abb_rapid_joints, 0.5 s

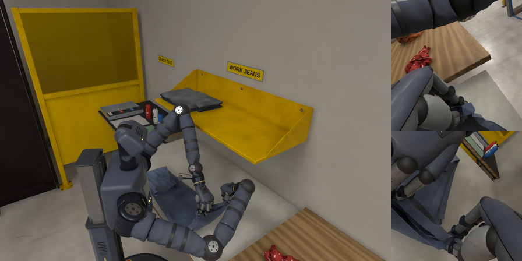R joints 70 18 -57 79 104 -86 -63, 514 20 920, 1 16 -99, -47 87 14, 3, tips 16 33 124, 21 50 125, 5 52 126, -13 47 122, -28 49 110. L joints 136 13 -139 127 -13 -6 151, 373 -55 918, -11 -20 -97, -47 88 -12, 0, tips 14 -34 126, 24 -46 124, 4 -52 126, -12 -49 122, -28 -49 109. Torso joints 596. Base. Camera 237 -944 1832, 11 89 -45, 99 -11 1
T_ROB_R: MoveAbsJ [70.3,18.1,-57.3,79.0,103.6,-86.2,-62.6], vmax, fine, tool0;
T_ROB_R: g_MoveTo 2.7;
T_ROB_R: Set_thumb [15.9,32.9,123.9];
T_ROB_R: Set_index [20.6,49.7,125.4];
T_ROB_R: Set_middle [4.9,51.6,126.2];
T_ROB_R: Set_ring [-12.5,46.6,121.6];
T_ROB_R: Set_little [-27.6,49.0,109.6];
T_ROB_L: MoveAbsJ [135.9,13.4,-138.6,126.8,-12.9,-5.5,150.9], vmax, fine, tool0;
T_ROB_L: g_MoveTo 0.0;
T_ROB_L: Set_thumb [14.1,-34.0,125.5];
T_ROB_L: Set_index [24.2,-45.8,124.1];
T_ROB_L: Set_middle [3.9,-52.2,125.9];
T_ROB_L: Set_ring [-12.5,-48.6,121.8];
T_ROB_L: Set_little [-28.1,-49.4,109.5];
Set_torso [595.7];
Set_base [0.0,0.0,0.0];

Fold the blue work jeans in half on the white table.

T_ROB_R: MoveAbsJ [73.0,15.5,-57.5,83.5,101.6,-84.7,-55.5], vmax, fine, tool0;
T_ROB_R: g_MoveTo 0.0;
T_ROB_R: Set_thumb [18.8,62.2,111.5];
T_ROB_R: Set_index [19.1,31.0,117.1];
T_ROB_R: Set_middle [5.0,41.2,120.8];
T_ROB_R: Set_ring [-12.6,46.5,121.6];
T_ROB_R: Set_little [-27.5,49.0,109.6];
T_ROB_L: MoveAbsJ [140.8,22.6,-139.6,133.9,-13.6,-3.9,148.8], vmax, fine, tool0;
T_ROB_L: Set_thumb [19.0,-70.0,109.5];
T_ROB_L: Set_index [19.1,-32.2,117.1];
T_ROB_L: Set_middle [4.4,-42.6,121.1];
T_ROB_L: Set_ring [-12.2,-47.3,121.2];
T_ROB_L: Set_little [-27.6,-49.1,109.4];
Set_base [-0.2,0.0,0.0];
